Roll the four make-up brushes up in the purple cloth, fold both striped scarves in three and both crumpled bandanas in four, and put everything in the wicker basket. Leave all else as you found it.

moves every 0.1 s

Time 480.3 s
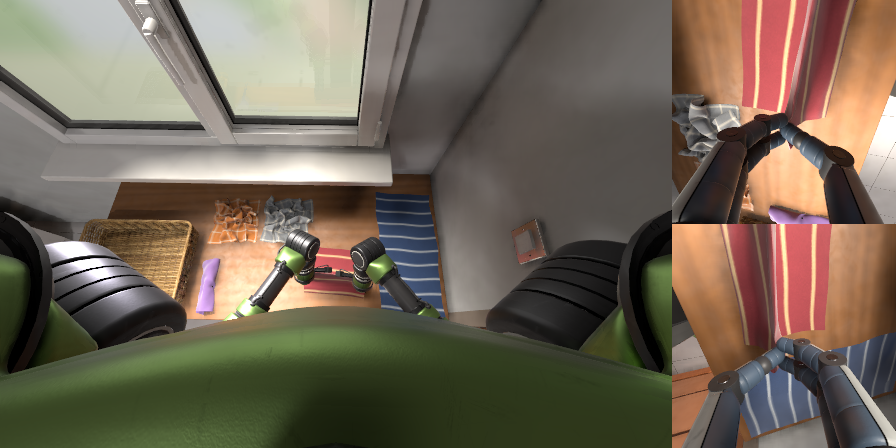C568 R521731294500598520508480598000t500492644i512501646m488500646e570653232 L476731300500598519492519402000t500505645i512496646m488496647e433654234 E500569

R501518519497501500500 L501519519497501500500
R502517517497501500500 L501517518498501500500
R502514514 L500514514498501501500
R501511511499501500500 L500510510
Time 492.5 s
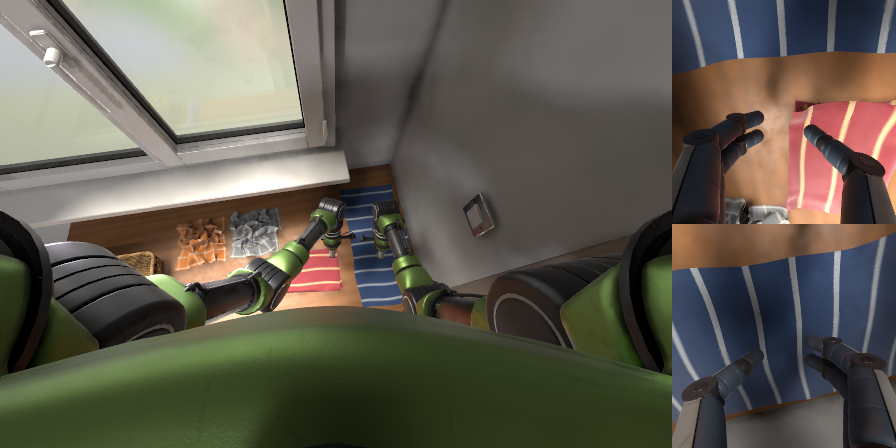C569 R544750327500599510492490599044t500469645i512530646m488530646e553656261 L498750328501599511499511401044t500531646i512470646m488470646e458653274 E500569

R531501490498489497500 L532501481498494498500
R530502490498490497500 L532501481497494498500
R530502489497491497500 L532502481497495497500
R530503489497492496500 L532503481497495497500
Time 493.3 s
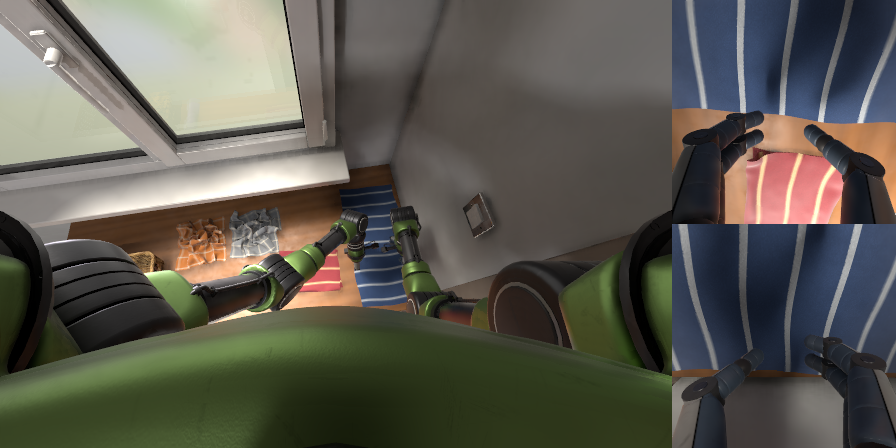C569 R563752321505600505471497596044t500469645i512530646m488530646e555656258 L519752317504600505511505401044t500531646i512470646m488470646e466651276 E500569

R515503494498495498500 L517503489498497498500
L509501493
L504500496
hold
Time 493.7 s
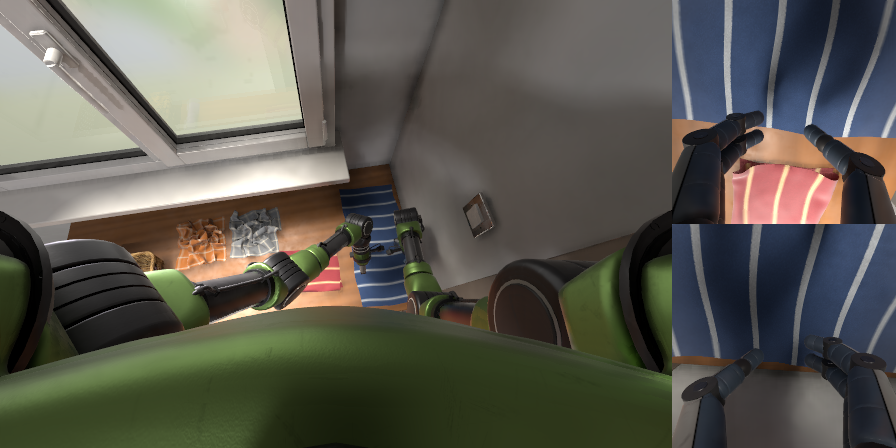C569 R568753319506600503466499594044t500469645i512530646m488530646e555656258 L525753313506600503514502401044t500531646i512470646m488470646e468650277 E500569

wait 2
R500499499
R500500499
R500501499 L499501499
R500503499 L499503499
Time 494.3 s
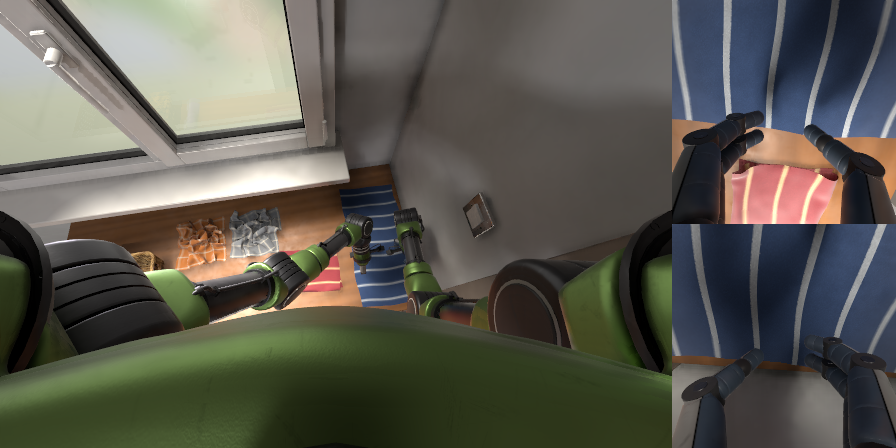C569 R568754319506600503466500594044t500469645i512530646m488530646e555656258 L525753313506600503514502401044t500531646i512470646m488470646e468650277 E500569

R500506499 L500507499
R500509498500501500500 L500509500
R500511498 L501511500
R500512498 L500512499500500501500
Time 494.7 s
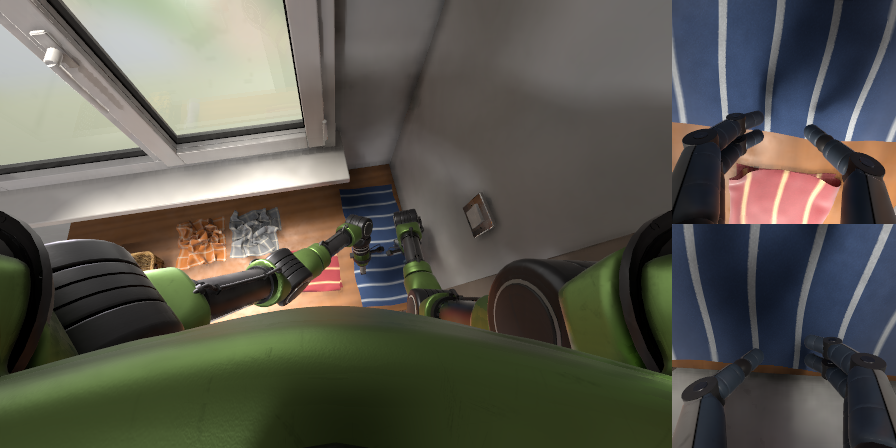C569 R569756319506600503466500594044t500469645i512530646m488530646e555656260 L525756313506600503514502401044t500531646i512470646m488470646e470649279 E500569

R500512499500501501500 L500512499
R500511499 L500511499
R500509499 L500509499
R500507499 L499506499
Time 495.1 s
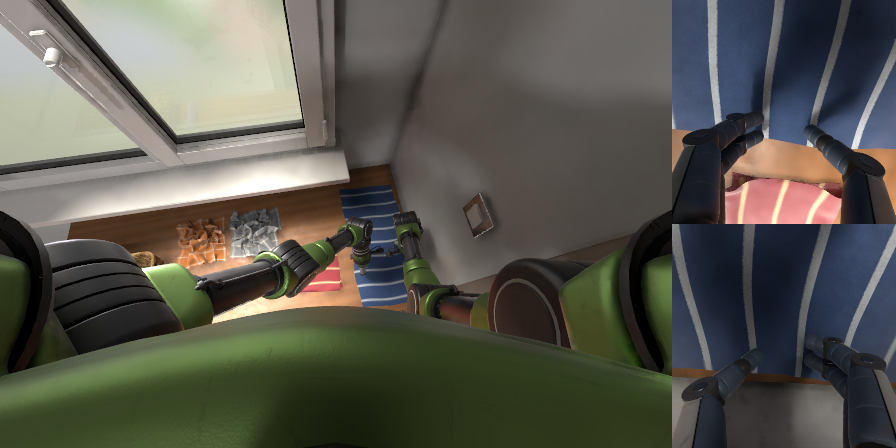C569 R569761318505600502467500594044t500469645i512530646m488530646e555656263 L525761313505600503514502401044t500531646i512470646m488470646e475646283 E500569

L499503499500500500500
L499501499
hold
hold
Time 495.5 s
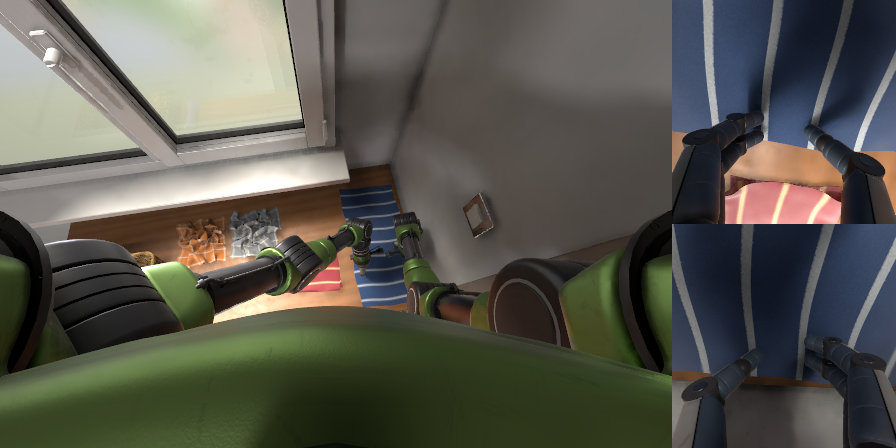C569 R569762318505600502467500594044t500469645i512530646m488530646e555656263 L525762313505600503514502401044t500531646i512470646m488470646e476645285 E500569

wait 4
R499499499
hold
hold
L498500499
R499500499
R499501499 L499501499
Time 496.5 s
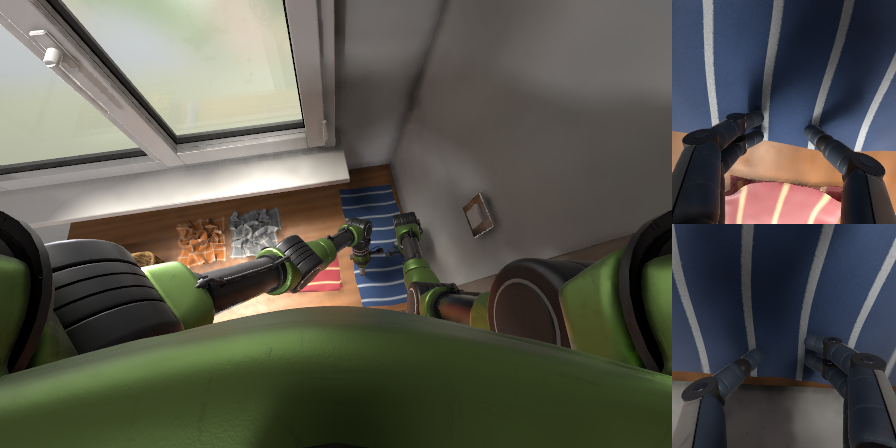C569 R569762318505600502467500594044t500469645i512530646m488530646e555656263 L525762313505600503514502401044t500531646i512470646m488470646e476645285 E500569

R499502500
R500502500 L500501499
R500502500 L499502499
R500503499
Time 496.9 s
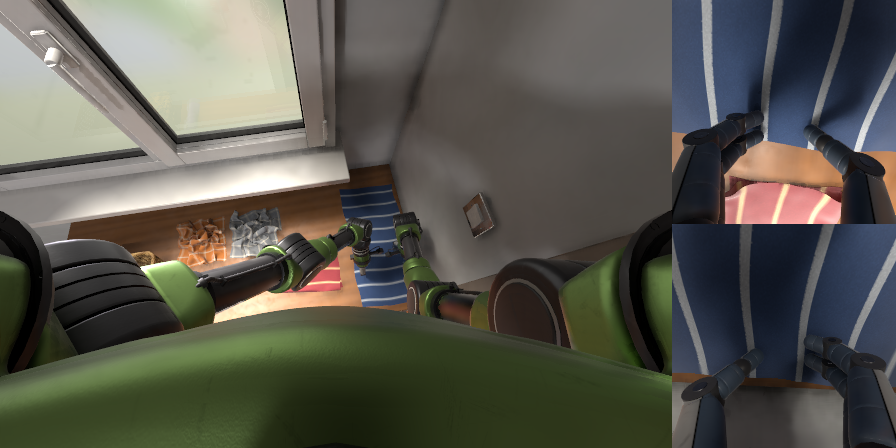C569 R569762319505600503467499594044t500469645i512530646m488530646e556656264 L525762313505600503514502401043t500530645i512470646m488470646e478644287 E500569

Lt500501500
Ri500501501
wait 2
Rt500504500i500496501m500495500 Lt500496500i500505500m500505500
R500502498
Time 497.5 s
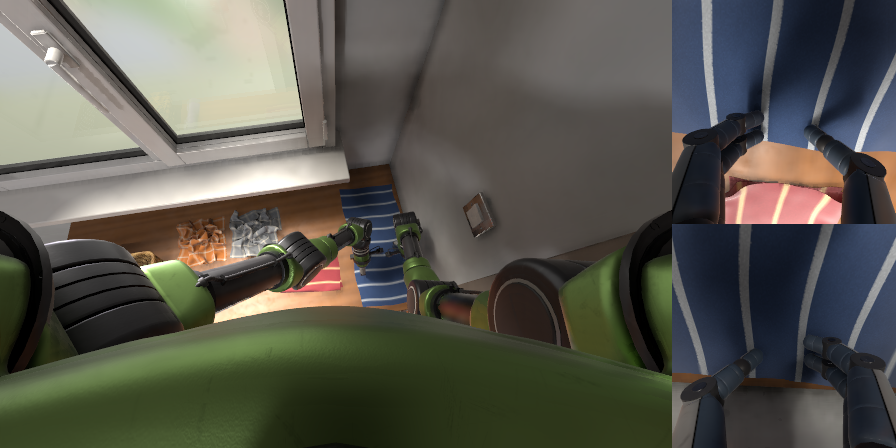C568 R569762319505600502467499594044t500468645i512529646m488529646e556656265 L525762313505600502514502401043t500531645i512471646m488471646e478643287 E500569

Rm500495500
Rt500504500i500496500m500495500 Lt500496500i500504500m500505500
R500501497t500504500i500495500m500495500 Lt500496500i500504500m500505500
Rt500504500m500495500 Li500504500
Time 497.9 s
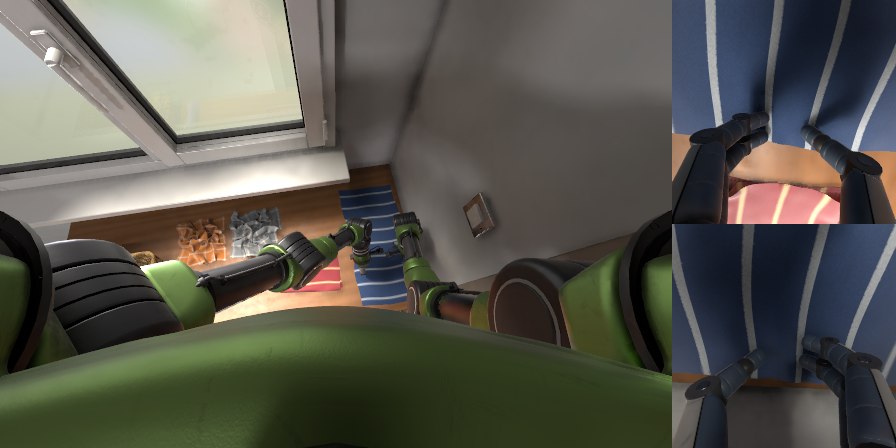C569 R569762319505600503467499594036t500472645i512527646m488524646e556656264 L525762313505600503514502401034t500527645i512476646m488476646e478643287 E500569

R500502498t500504500m500495500 Lt500496500i500504500m500505500
Rt500504500i500496500m500495500 Li500504500m500505500
Rt500504500i500496500m500495500 Lt500497500i500504500
Rt500504500i500496500m500495500 Lt500497501i500504500m500504500
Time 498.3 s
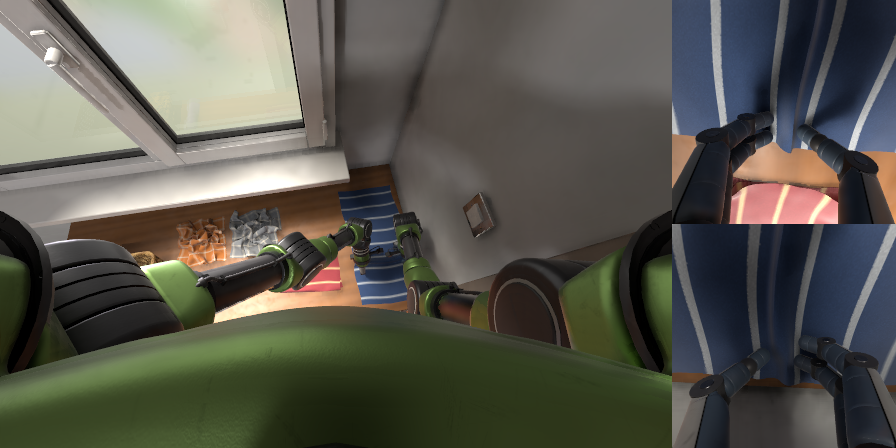C569 R569762319505600503467499594027t500476645i512524646m488517646e556656264 L525762313505600503514502401025t500523645i512481646m488481646e478643287 E500569

Rt500504500i500496500m500495500 Lt500497501i500504500m500504500
R500501499t500504500i500496500m500495500 Lt500497500i500504500m500504500
Rt500504500m500495500 Lt500496500i500504500m500504500
Rt500504500i500496500m500495500 Lt500496500i500504500m500504500
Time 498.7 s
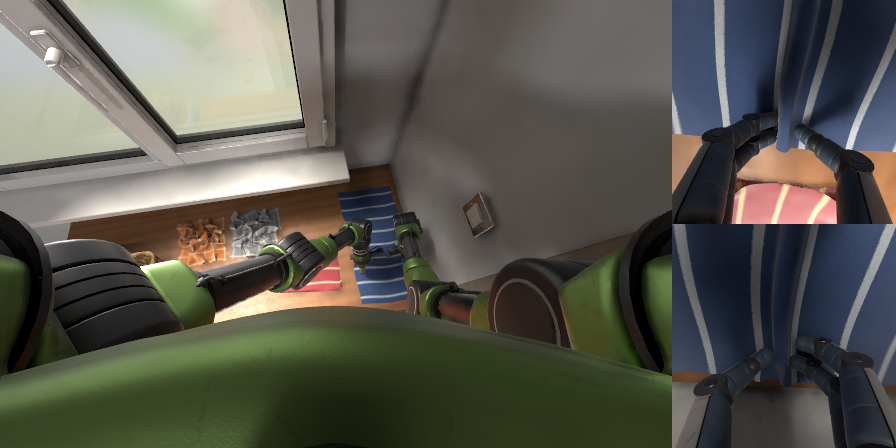C568 R569762319505600502467499594020t500479645i512520646m488512647e556656265 L525762313505600503514502401018t500520645i512485646m488485646e478643287 E500569

R499502499t500504500m500495500 Li500504500m500504500
Rt500504500i500496500m500495500 L499501499t500497500i500504500m500504500
Rt500504500i500496501m500495500 Lt500497500i500505500m500504500
Rt500505500m500494500 Li500505500m500504500
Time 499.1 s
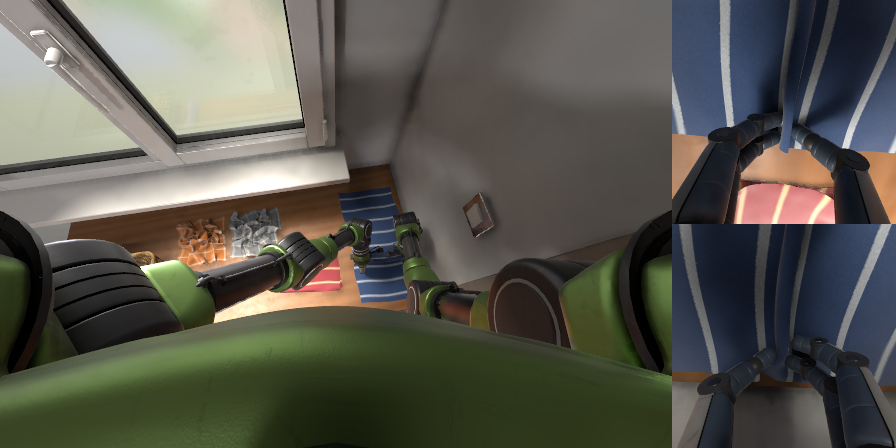C569 R569762319505600502467500594012t500483645i512516646m488507647e556656265 L525762313505600503514502401008t500515645i512490646m488490646e478643287 E500569

Ri500496500m500494499 Lt500497501i500505500m500504500
R500501498t500505500i500495500 Lt500497501i500505500m500504501
Rt500505500 Lt500497501i500505500m500504501
R500502498t500505500i500496500 L499502498t500496500i500505500m500505500
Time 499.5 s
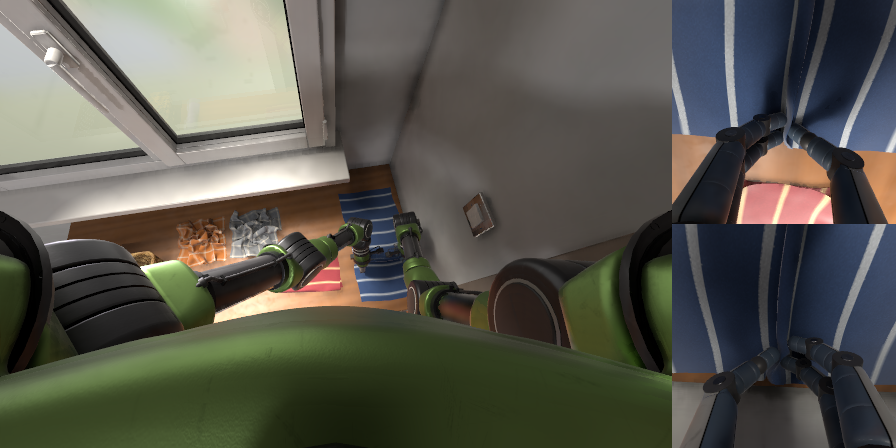C569 R569762319505600502467500594003t500487646i512512646m488502647e556656264 L525762314505600503514502401001t500512645i512495647m488494647e478644287 E500569

Rt500505500i500495500 L498502498t500495500i500505500m500506500
Rt500506500m500498500 L498502498t500496498i500504498m500504498
Ri500495500 L498502498t500487494i500511494m500511495
Rt500507499i500494500 L498501498t500480490i500517491m500517492
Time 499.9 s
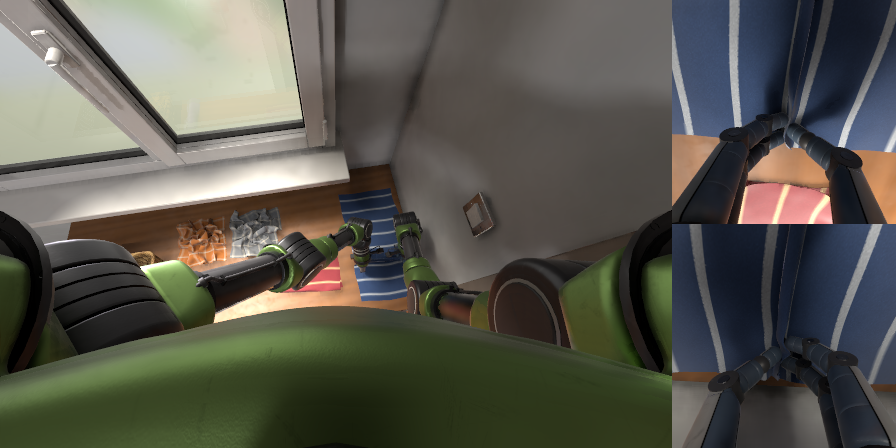C568 R569762319505600502467500594000t500489647i512509647m488503647e556656265 L525762314505600503514502401000t500512645i512497647m488495647e478643287 E500569

R499502500t500508499i500494500 Lt500477488i500519490m500518491
Rt500504498i500493499 L498501499t500478489
R500502499t500509496i500495498m500494497 L498502499
R500502499t500517492i500490495m500488494
